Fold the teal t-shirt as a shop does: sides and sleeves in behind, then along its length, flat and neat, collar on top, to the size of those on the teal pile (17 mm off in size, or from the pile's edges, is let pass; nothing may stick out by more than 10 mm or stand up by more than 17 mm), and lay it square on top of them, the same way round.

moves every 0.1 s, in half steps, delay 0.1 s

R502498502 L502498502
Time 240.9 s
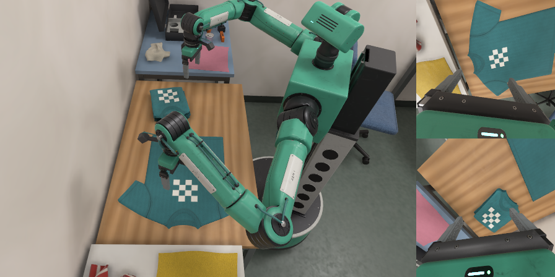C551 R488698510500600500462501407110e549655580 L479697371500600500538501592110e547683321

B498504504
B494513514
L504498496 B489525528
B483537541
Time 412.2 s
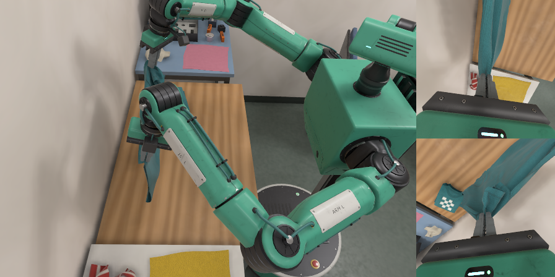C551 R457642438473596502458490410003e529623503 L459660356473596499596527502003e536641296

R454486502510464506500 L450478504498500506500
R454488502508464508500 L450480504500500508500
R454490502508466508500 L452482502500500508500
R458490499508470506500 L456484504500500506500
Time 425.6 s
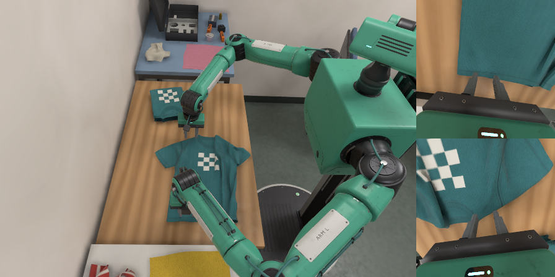C551 R490748453500600500400500498036e539678531 L488748357500600499600500502036e544681285

R502510500 L502508500
R502516502 L502516500
R502520502 L502520498
R502522502 L502522498
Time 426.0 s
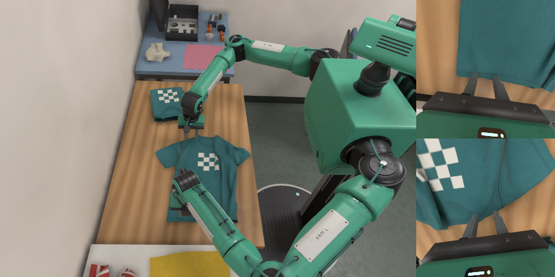C551 R490750453500600500400500498036e539679531 L488751357500600499600500502036e545682285

R502522502 L502522500e498504504
R502518502 L502518500
R502514500 L502512500
L502506500
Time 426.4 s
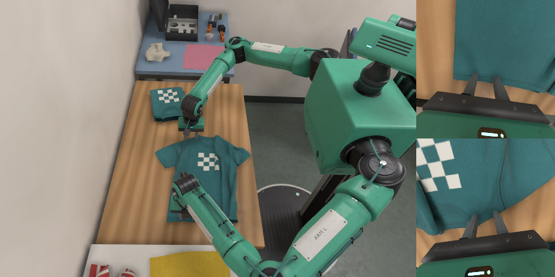C551 R490755453500600500400500498036e539681531 L488755356500600499600500502036e545683285

hold
R502504500500500500494 L502504500502500500494
hold
hold
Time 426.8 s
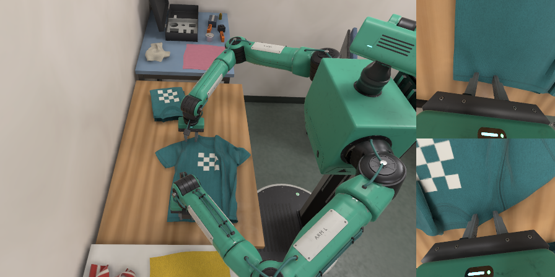C551 R490755453500600499400500498030e539681531 L488755356499600500600501502030e545684285

hold
R502504500500500500495 L502502500500500498495
hold
hold
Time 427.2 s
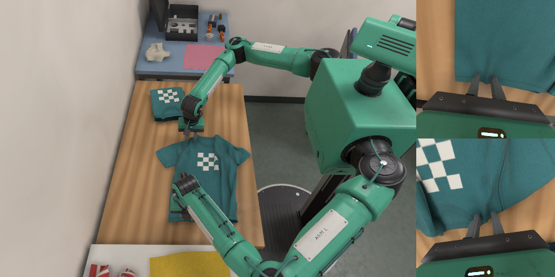C551 R490755453500600499400500497025e539681531 L488755356500600500600500502025e545684285

hold
R502504502500500500495 L502504500500500500494
hold
hold
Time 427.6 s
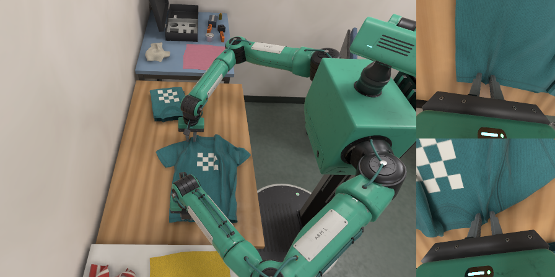C551 R490755453500600499400500497020e539681531 L488755356500600500600500502019e545684285

hold
R502504500500502500494 L502502500498500500495
hold
L502504500500500500500
hold
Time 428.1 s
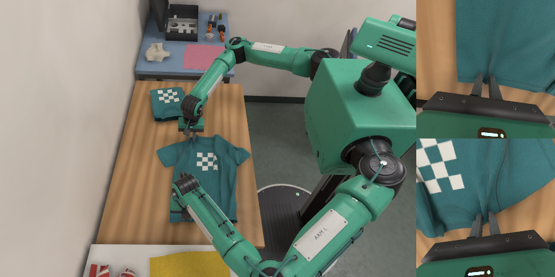C551 R490755453500600499400500498014e539681531 L488755356500600499600500502015e545684286

R502504500502500500495 L502502500500500500495
hold
hold
hold
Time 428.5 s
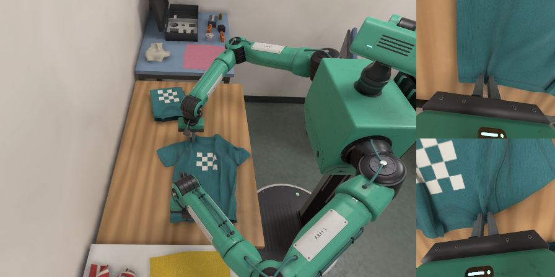C551 R490755453500600500400500498009e539681530 L488755356500600499600500502010e545684286

R502504502500500500497 L502504500500500500497
hold
R504504502500500500503
hold
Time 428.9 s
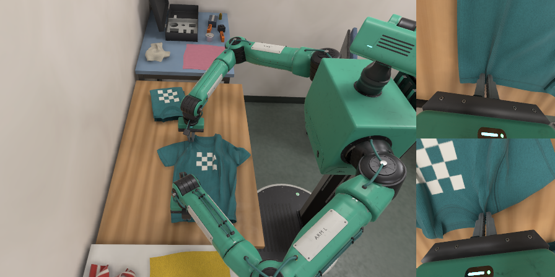C551 R490755453500600500400500498004e539681530 L488755356500600500600500502005e545684286

R502504502500500500495
hold
hold
hold
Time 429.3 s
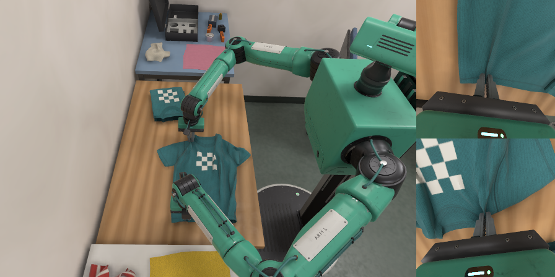C551 R490755453500600499400500498003e539681531 L488755356500600500600500502005e545684286

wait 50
R502488502 L504488500
R502472502 L504470500500500502500
R502450502500500502500 L504448498500500504495
R502432502500500504500 L506434498
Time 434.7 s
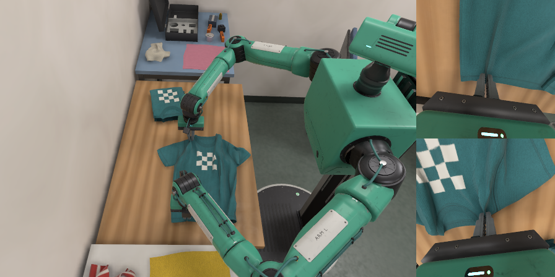C551 R489752453500600500400500498003e539680531 L488753357499600500600501502005e545683285

R498420502500500506500 L506422498500500504500
R498416502 L504418500
R496416502500500504500 L500416498500500504500
R494416502500500504500 L500418500500500504500e494460498
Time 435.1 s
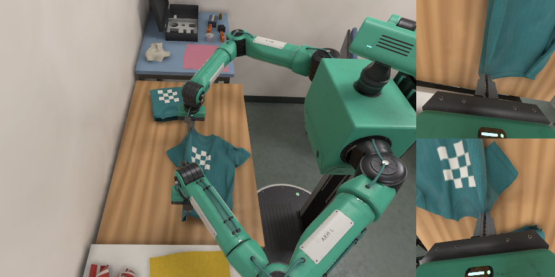C551 R489737454497600500400497498003e540674533 L489738356497600500600503502004e545677282

R494416502500500504500 L500416498498500506500
R494414502500500506500 L498414500
R492412500500500506500 L494412500500500506500
R488408500498500506500 L490410500500500506500
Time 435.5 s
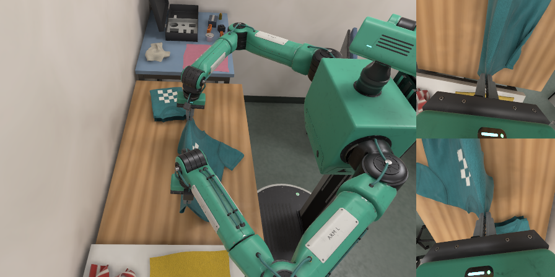C551 R487718454493600500400493498003e539666535 L488718356493600500600507502004e545669281

R484408501500500506500 L488410498498500508500
R482408501500500508500e494454492 L484408501498500506500e492482506
R480410501500500508500 L480412501500500506500
R478414501500500506500e494476492 L478418499500500506500e490448512
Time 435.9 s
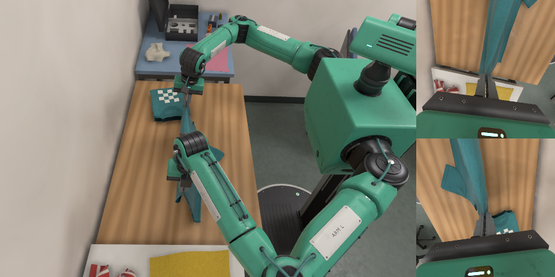C551 R484699455488599499401488498003e539658534 L485699356489599500599511502004e544662282

R476422499500500506500e489468482 L476422499498500508500
R474430499500500506500 L472426499498500508500
R470436501500500508500 L472436499500500508500
R466446501500500510500 L468444499500500508500
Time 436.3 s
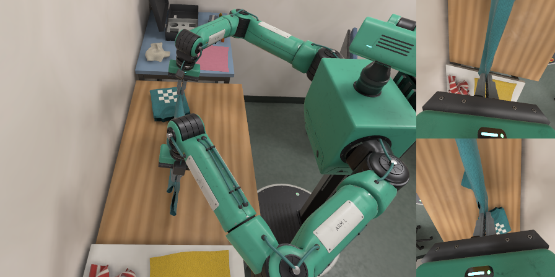C551 R478683455484599499401484498003e537650531 L479684356484599499599516502004e542653284

R458450499500500510500 L460452499500500510500
R450454500498500510500 L448454500498500510500
R440458500498500512500 L438458498498500512500
R430460500500500512500 L430460500500500512500
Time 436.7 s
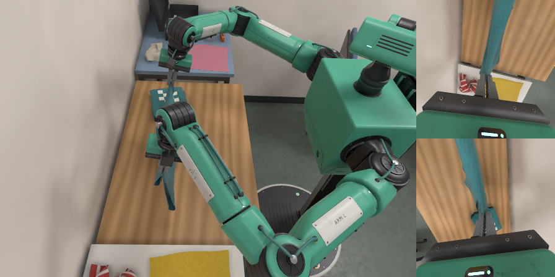C551 R468673454478598499402478498003e535645527 L469674356478598499598522502003e539648288

R422464501500500512500 L422462499500500512500e477480539
R416468499500500512500 L414466499500500512500e474476547
R416474499500500512500 L414472501498500512500
R420478499500500510500 L418476501498500512500
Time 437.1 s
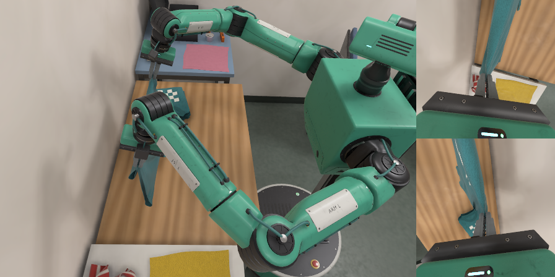C551 R451667454471596499404471498003e531642520 L452667355471596499596529502003e535644296

R434484500500500510500 L432484498
R450490500 L448490498500500508500
R474494501 L474494499
hold
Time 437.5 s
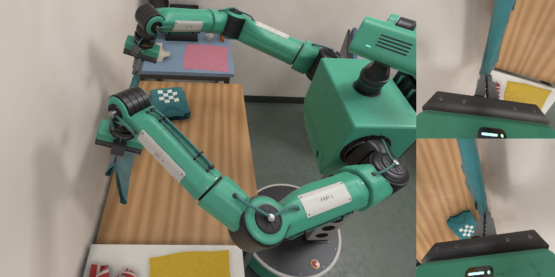C551 R439664454467594499406467498003e527640511 L440665355467594499594533502003e530642305

hold
hold
hold
hold
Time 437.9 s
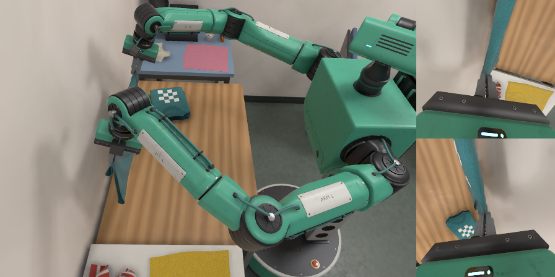C551 R438664454466594499406466498003e527640510 L439664355466594499594534502003e530642305

hold
R504498500500500502500
hold
hold
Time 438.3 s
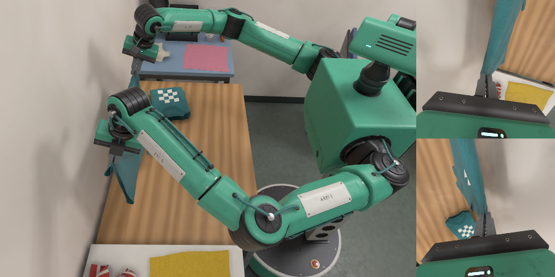C551 R438664454466594499406466498003e527640510 L439664355466594499594534502003e530642306

hold
R512504500 L512504500
R526510499 L526512501
R540520501 L542520501
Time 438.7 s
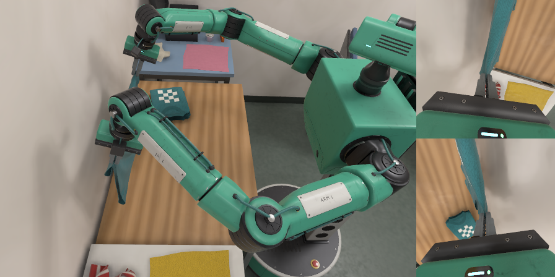C551 R438664454466594499406466498003e527640511 L439665355466594499594534502003e530642305

R550526500 L550526502
R554532502 L556534500e517520463
R554534502 L556538500e519520463
R554540502 L556540500e519522465
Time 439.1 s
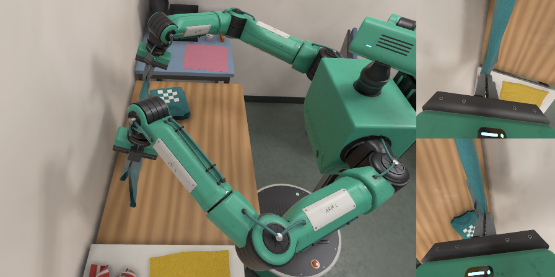C551 R449671454465594499406465498003e530643519 L450671355465594499594535502003e534646297

R554542500 L554542500
R554542500500500502500 L554544502
R552544500 L552546500500500502500
R550548500 L552546500
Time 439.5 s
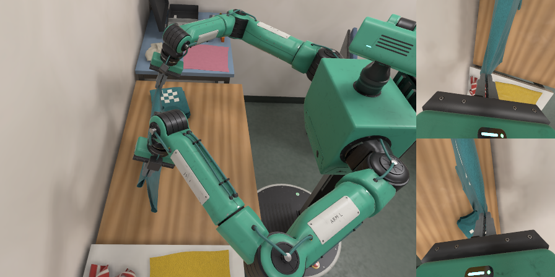C551 R459680454464593499407464498003e534648526 L461681356465594499594535502003e538650289

R548548502 L550546500
R550550502500500502500 L550550500
R548548500 L548550500
R548550500 L548550500500500502500
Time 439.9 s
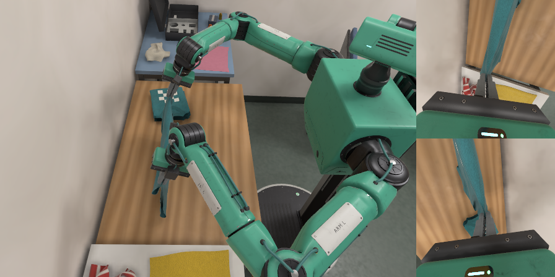C551 R468689455464593499407464498003e538653533 L469690356464593499593536502003e543656283

R548548500e515518520 L550550500e521520475
R548548502e517516521 L550548500
R548548500498500502500 L548548500
R548550502 L548550502500500502500
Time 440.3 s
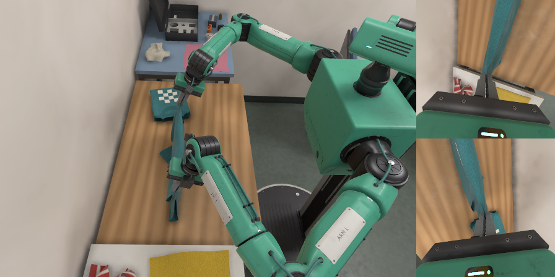C551 R479701455463593499407463498003e541657537 L480702356463593499593537502003e547660278

R548550500500500502500 L548548500
R550546502 L550546500
R550546500500500502500 L550546500
R550548500500500502500 L550548500502500502500
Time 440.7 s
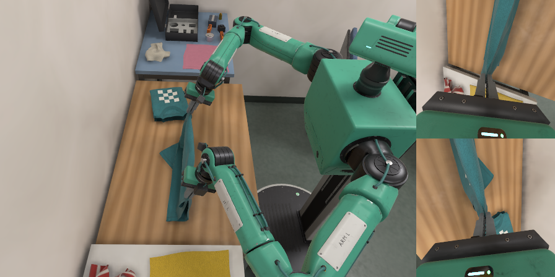C551 R489712455462593499407462498003e545662541 L490712356462593498593538502003e551666275

R550548500500500502500 L550548502
R550546500500500502500 L550546500500500502500
R550548502500500502500 L550546502500500502500e516518489
R548550502500500504500 L550546502500500504500e516518491
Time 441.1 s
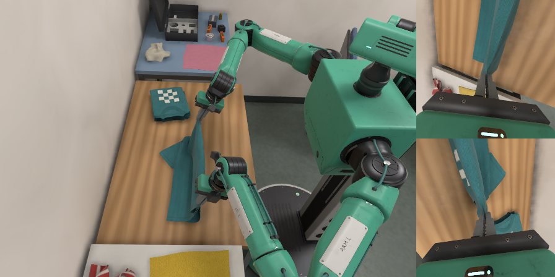C551 R499722455461592499408461498003e548667544 L500722356461592499592539502003e555671271

R548548502 L550548500
R550550500500500502500 L550548500500500502500
R548546500500500502500 L548546500500500502500
R548548500500500504500 L548546500
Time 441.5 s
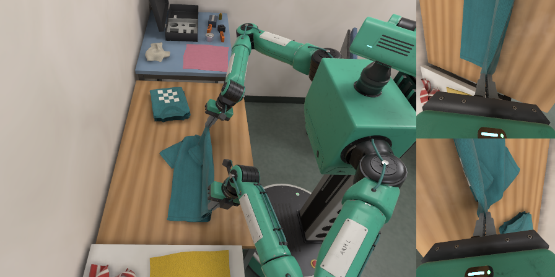C551 R509732455459591498409459498003e552673546 L510733356459591499591541502003e559675269

R548548502 L548550500500500502500
R548550502500500502500 L548550500500500504500
R546550500500500502500e508526498 L546548502
R546548500 L544546502500500502500
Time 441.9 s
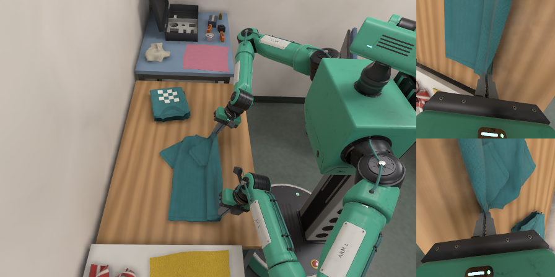C551 R517741456458591498409458498003e555679547 L519742356458591499591542502003e563681268

R540544501500500502500 L540542501500500502500
R532536501500500502500 L532534501
R524526501 L524524501
R514512502 L512512502
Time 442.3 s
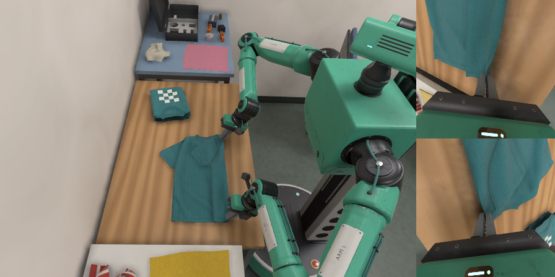C551 R526751456457590498410457498003e557684547 L527752357456590499590544502003e565687268

L506504500
hold
hold
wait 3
R502498500500500502510 L502498500500500502510
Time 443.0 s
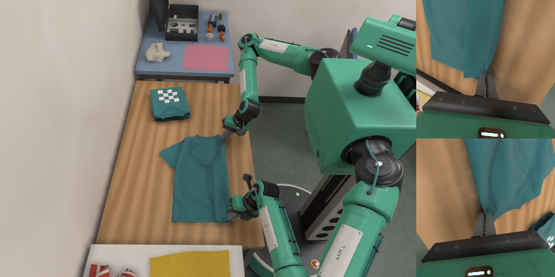C551 R527752456457590498410457498003e557686548 L528753357457590499590543502003e566688268

R502498500500500502506 L502498500500500502506
L504500500500500500500
hold
hold
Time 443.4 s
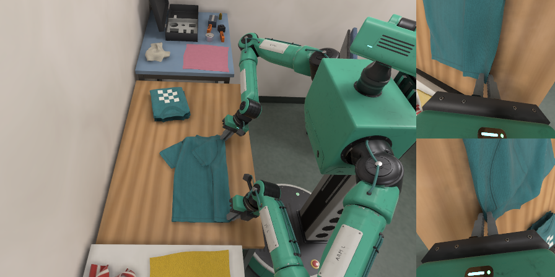C551 R527752456456590498410456498008e557686548 L528753357456590499590544502009e566688268

hold
R504498500500500500510 L502498500500500500509
hold
R504498500500500498512 L504496500500500500508
R504498500 L504496500500500498500
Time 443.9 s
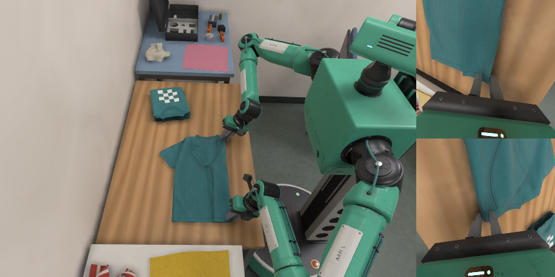C551 R527752456456590498410456498026e557686548 L528753357456590499590544502026e566688268

R506498500500500494500 L506498500500500494500
R512500502502500486500 L512500502500500488500e490488500
R518500501501500482500 L520500501501500482500
R524502499499500478500 L526502501501500478500
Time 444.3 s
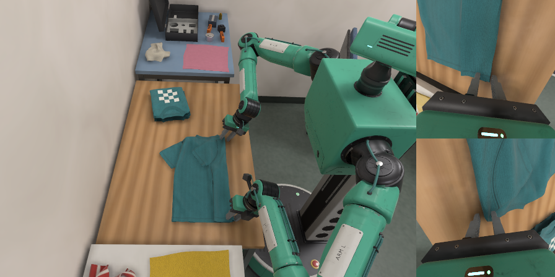C551 R529752456462593499407462498026e557685548 L530753357462592499592538502026e566687268

R530502499499500478500 L530502499499500476500
R534502501501500478500 L532502501499500478500
R536498501501500480500 L534498501499500480500
R536492501499500484500 L536494501499500484500
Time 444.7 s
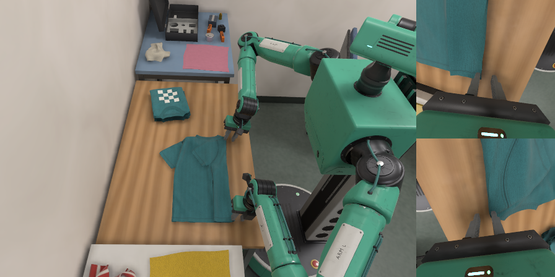C551 R534753456475597499403475498026e556684547 L535753357476597499597524502026e564685268

R532480501500500486500 L532482499500500486503
R524464501500500488500e494474502 L526464499502500488500
R514460500500500492500e492474500 L516460499502500492500
R508476500 L508476500500500496500
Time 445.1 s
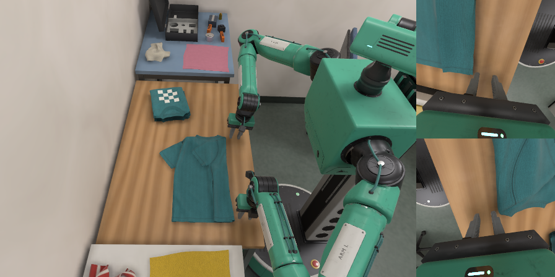C551 R540748456487599499401487498026e556681548 L542748357487599500599513502029e565683267

hold
hold
hold
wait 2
R492484498500500498503 L492484500
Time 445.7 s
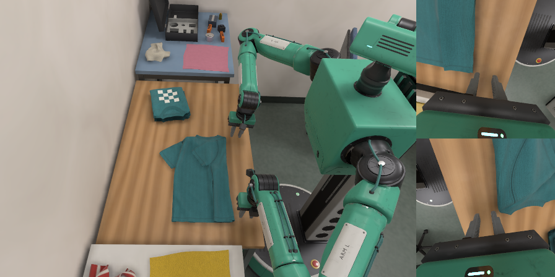C551 R541746456487599499401487498026e556680548 L542747357488599500599512502029e564682267

R480468495500500496500 L482468499500500498500
R466454491500500496500 L470458499500500496500
R456452488500500496500 L462458499500500494500
R443464484500500496500 L452470500500500494500
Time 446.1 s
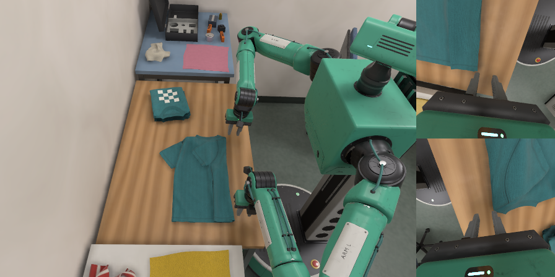C551 R538742455489599499401489498029e554677547 L539743357489599500599511502029e563679267

R433480480500500496500 L444484500500500496503
R423488477500500496503 L440494500
R419490473 L438494500500500498500e477490517
R417492471500500498500 L436496500500500498500e475490519
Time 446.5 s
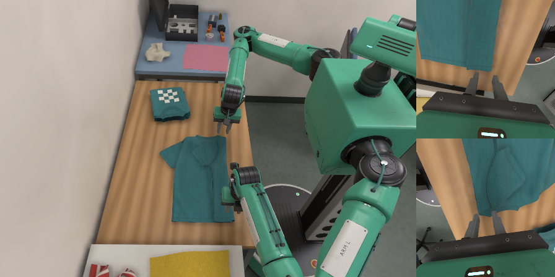C551 R523736451493600499400493498031e547674542 L527738357493600500600507502032e559677269

R415494471500500498500 L434496500500500498500
R413494471500500498500 L434496498500500498500
R413494471500500498500e460492449 L434496500500500498503
R415496473500500498500 L436498500500500498500
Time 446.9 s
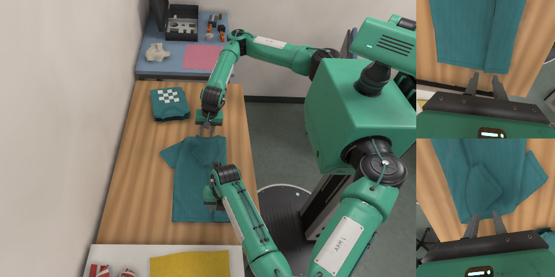C551 R505735445495600499400495498032e539674533 L513737357495600500600505502032e554675273

R417498475 L438500500500500498500
R419506477500500498500 L438504500500500498500
R421514479 L438510500
R421524481500500500500 L440520500500500498500
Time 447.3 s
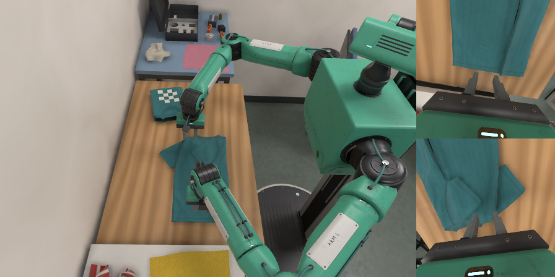C551 R487735440498600499400498498032e532673522 L500738356498600500600502502035e549676278

R421532483500500500500 L442530500
R427536485500500498500 L446534502500500498500e473510533
R435538486 L450534502
R450534490500500500500 L460526501500500500500
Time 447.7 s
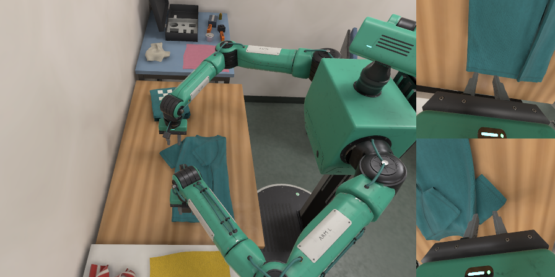C551 R470741436500600499400500498032e526676510 L487744356500600500600500502035e544678284

R464524493 L474520501
R482512497 L488508500
hold
hold
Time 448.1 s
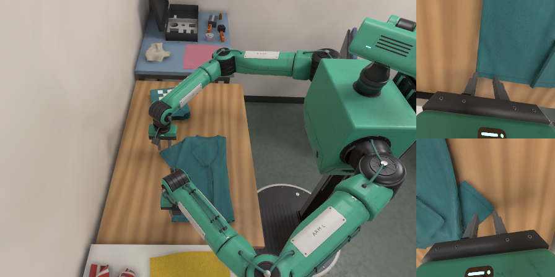C551 R462747434500600499400500498032e524679503 L481748356500600500600500502035e541680288

hold
R502504502 L500504500
R504510502 L500510500500500500497
R506518502 L500516500
